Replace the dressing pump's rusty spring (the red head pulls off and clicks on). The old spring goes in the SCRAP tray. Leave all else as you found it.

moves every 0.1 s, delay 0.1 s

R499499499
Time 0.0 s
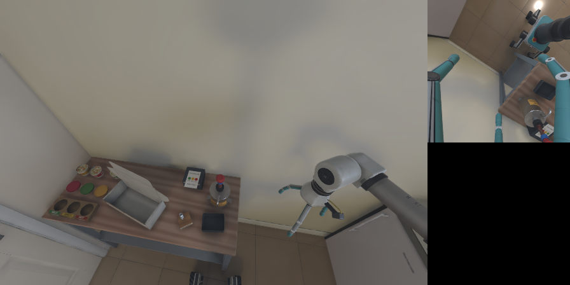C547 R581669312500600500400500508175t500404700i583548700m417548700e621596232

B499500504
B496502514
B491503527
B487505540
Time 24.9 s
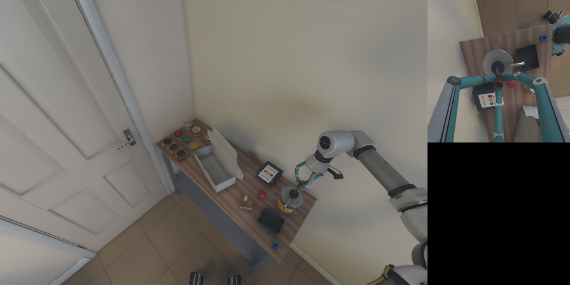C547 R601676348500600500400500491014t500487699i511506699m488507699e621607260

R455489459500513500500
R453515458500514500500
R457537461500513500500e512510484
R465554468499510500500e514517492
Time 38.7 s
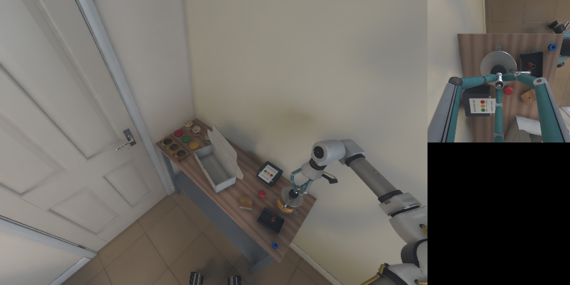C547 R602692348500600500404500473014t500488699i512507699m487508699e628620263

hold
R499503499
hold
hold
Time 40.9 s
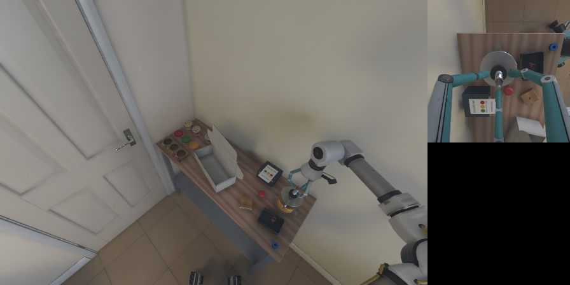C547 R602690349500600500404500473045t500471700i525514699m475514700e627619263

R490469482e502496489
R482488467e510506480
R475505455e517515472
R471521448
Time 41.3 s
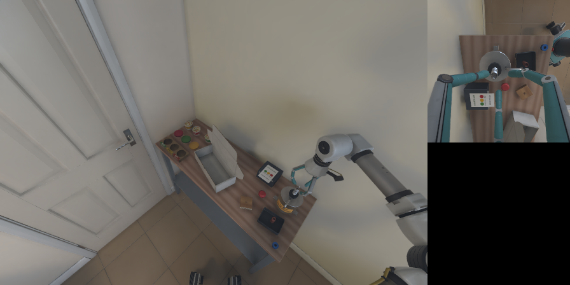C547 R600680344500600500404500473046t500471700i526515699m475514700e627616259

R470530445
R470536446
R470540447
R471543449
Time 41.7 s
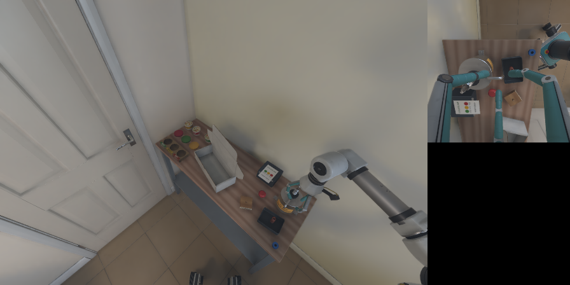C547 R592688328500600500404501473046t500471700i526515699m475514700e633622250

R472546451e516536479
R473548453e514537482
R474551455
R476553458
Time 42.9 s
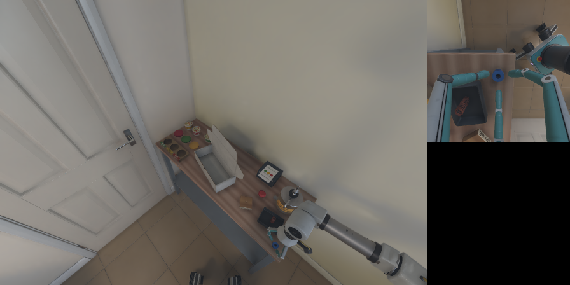C547 R574732297500600500404500473046t500471700i526515699m475514700e641642241

hold
hold
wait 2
R499506500
R499512500
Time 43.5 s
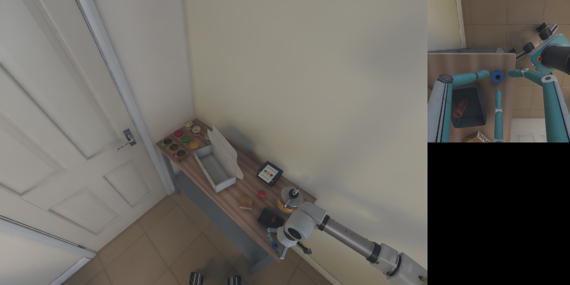C547 R574733297500600500404500473046t500471700i526515699m475514700e641643241

R499517500
R499516500e502510499
R499511499e501510499
hold
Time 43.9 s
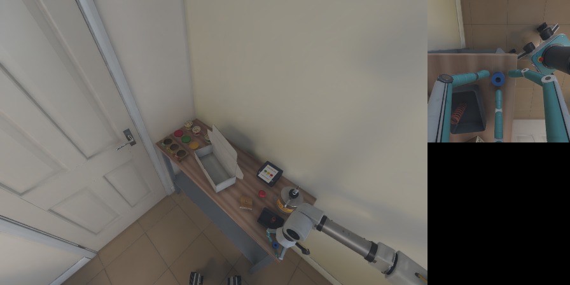C547 R574737297500600499404500473046t500471700i526515699m475514700e641643243

hold
hold
hold
hold
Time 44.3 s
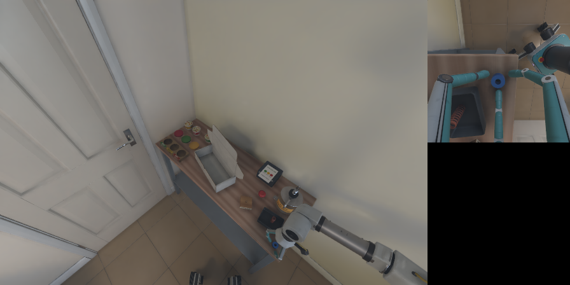C547 R574739297500600500404500473046t500471700i526515699m475514700e641644243

hold
Rt500503500i498499500m503499500
Rt500508500i493496500m507496500
Rt500512500i490494500m511494500
Rt500502500i499499500m501499500
Rt500505499i494496498m507496498
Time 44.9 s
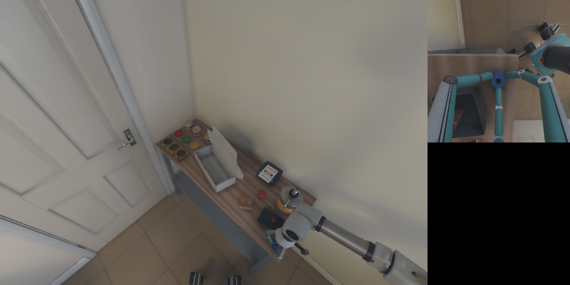C547 R574739297500600500404500473027t500480700i518510700m483510700e641644243

Rt500510497i488493496m512493496
Rt500513496i485492495m515491495
hold
Rt500510497i487492496
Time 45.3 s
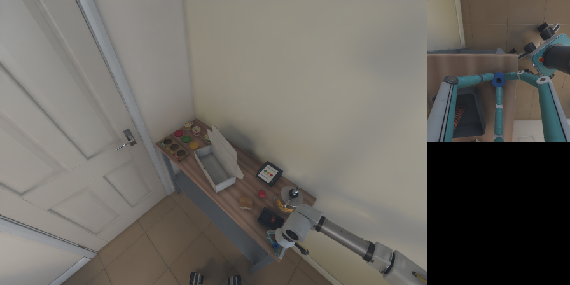C547 R574739297500600500404500473023t500482699i516510699m485509699e641644243

hold
hold
R499489500
R499477500
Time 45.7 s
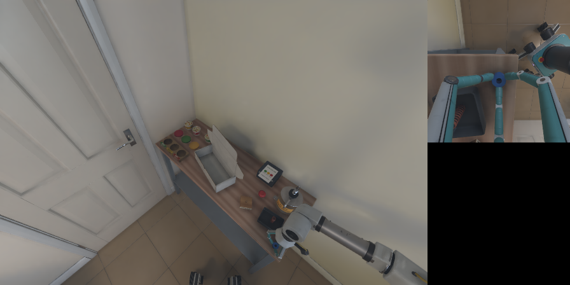C547 R574739297500600500404500473023t500482699i516510699m485509699e641644243

R502460505
R505447511
R510439521
R514436530
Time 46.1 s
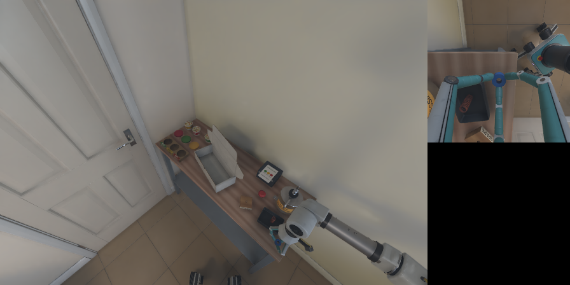C547 R576727299500600500404500473023t500482699i516510699m485509699e641643241

R518437537
R521439541
R523442544e491475513
R524444547
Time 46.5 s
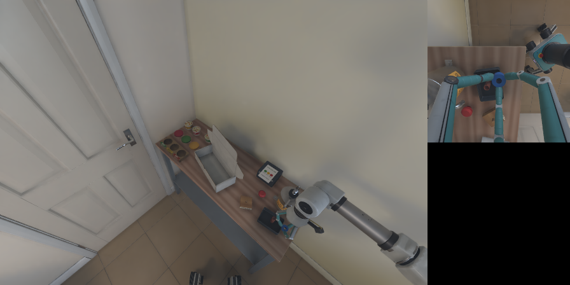C547 R582708311500600499404500473023t500482699i516510699m485509699e639635243

R525447549i488491495
R526448551
R526451552
R527454553e481474529
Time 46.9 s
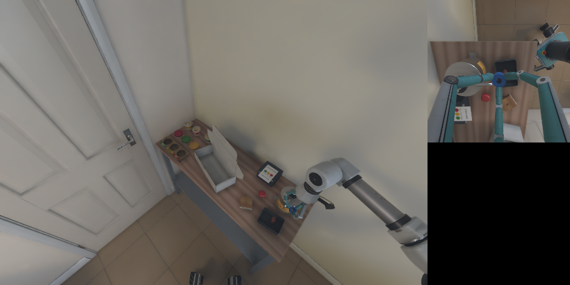C547 R590691326500600499404499473023t500482699i516509699m485509699e635625249

R527460553e481479531
R525467550
R521480541
R515492530
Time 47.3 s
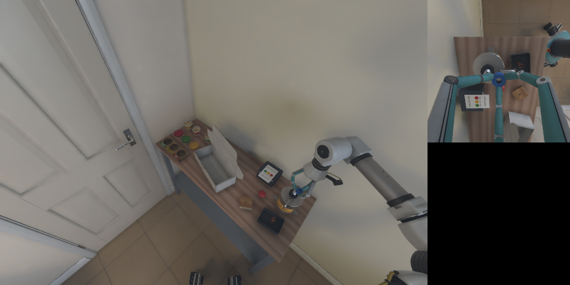C547 R599680343499600499404499473023t500482699i516509699m485509699e628617258

R509502517
R504506508
R500506502
hold
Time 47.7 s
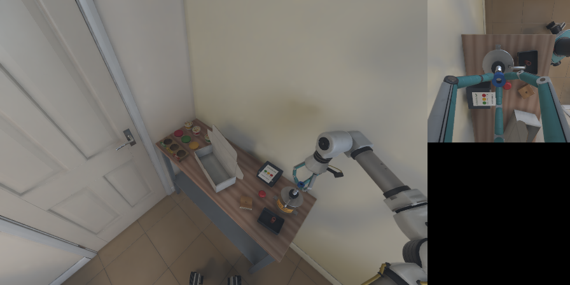C547 R602680349500600499404500473023t500482699i516509699m485509699e625615263

hold
hold
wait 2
R499500499
R499502498
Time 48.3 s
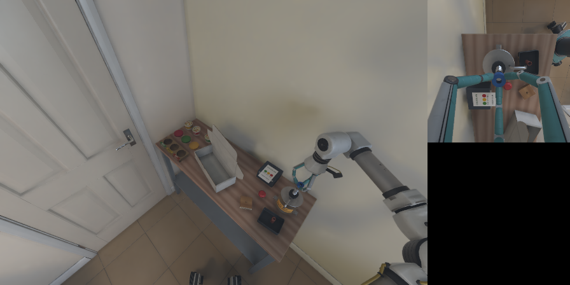C547 R602681349500600500404500473023t500482699i516509699m485509699e625615263

R499504498
R499505499
R498505499
R498506499
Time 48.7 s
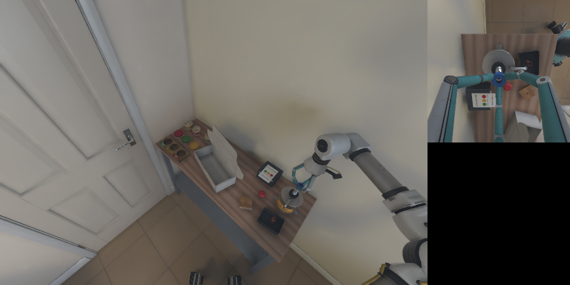C547 R602682349500600500404500473023t500482699i516509699m485509699e626616263

R498506499
R499505499
R499505499
R499505499
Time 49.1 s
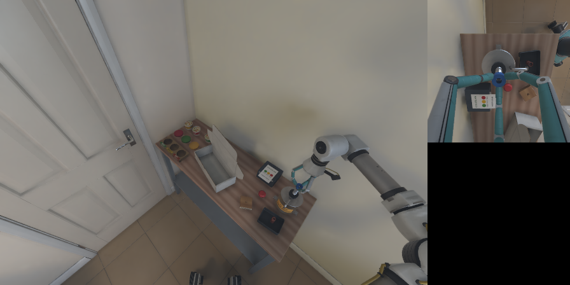C547 R602685349500600500404500473023t500482699i516509699m485509699e626616263

R499505499
R499505499
R498505499
R498505499
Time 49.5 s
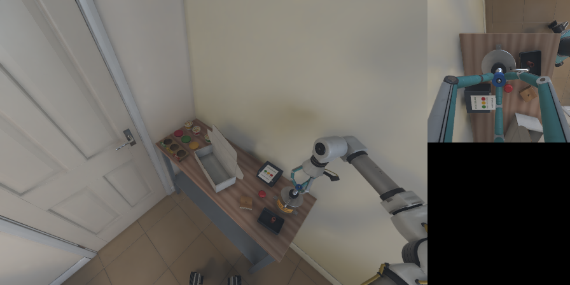C547 R602687349500600500404500473023t500482699i516509699m485509699e626617263

hold
R499502498
R499500498
hold
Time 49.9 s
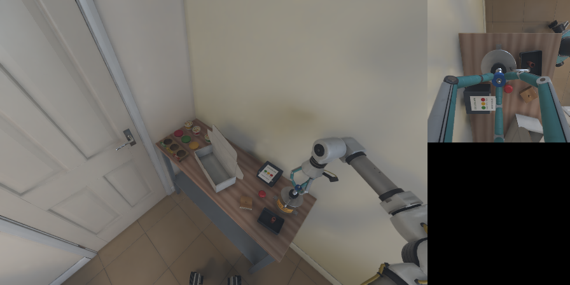C547 R602688349500600500404500473023t500482699i516509699m485509699e627618263

Ri487491495m512491495
hold
Rt500507498i490492496m510492496
Rt500503499i496497499m504497499
Rt500500499i500501500m500501500
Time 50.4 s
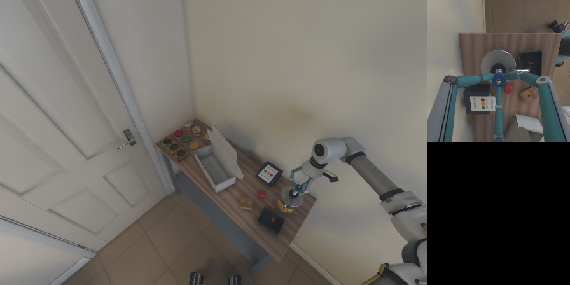C547 R602688349500600500404500473024t500481699i516509699m485509699e627618263

Rt500499500i501501500m499501500
Rt500499500i502501500m499501500
Rt500498500i502501500m498501500
Rt500495500i504502500m495503500
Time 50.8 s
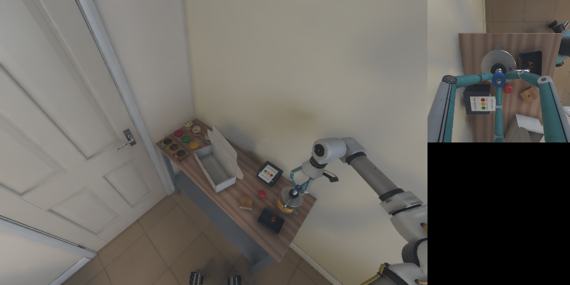C547 R602688349500600500404500473028t500479699i518511699m483510699e627618263

Rt500492500i506504500m493504500
Rt500494501m494503501
hold
Ri502501500m498501500
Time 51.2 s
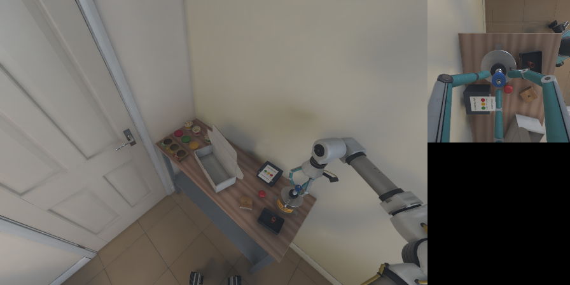C547 R602688349500600500404500473044t500471699i524514699m476514700e627618263

Rt500499500
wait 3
R499489499t500495500i505502500m495503500
R498480499t500493500i506503500m494504500e498498502
R494471501m495503500
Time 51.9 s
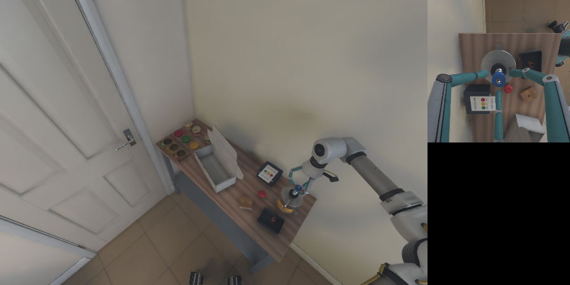C547 R602687349500600500404500473052t500467699i528516699m472516699e626617263

R487471504
R473481511
R459496517
R450514521
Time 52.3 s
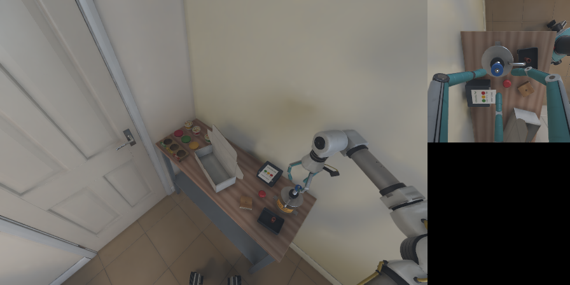C547 R597680351500600500404500473059t500464699i531518699m469518699e624614265

R448528522e482502533
R451541520
R456549518
R463556515
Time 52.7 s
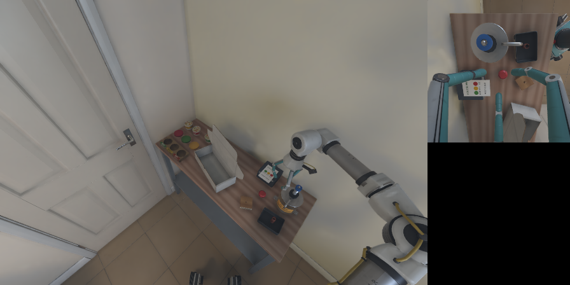C547 R582689358501600499404500473060t500464699i531518699m469518699e618612275

R469560512
R476563509e495523524
R481564507e497526522
R487561504e499527519
